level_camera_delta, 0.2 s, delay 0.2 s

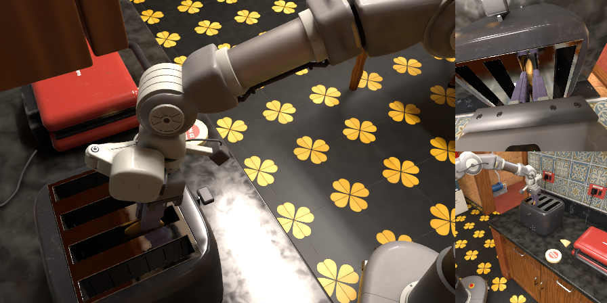R -125 551 353, -23 97 -12, 45 0 -89, 13. Camera 758, 0 75 66, 100 0 0

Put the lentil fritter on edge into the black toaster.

R501500500500500500518
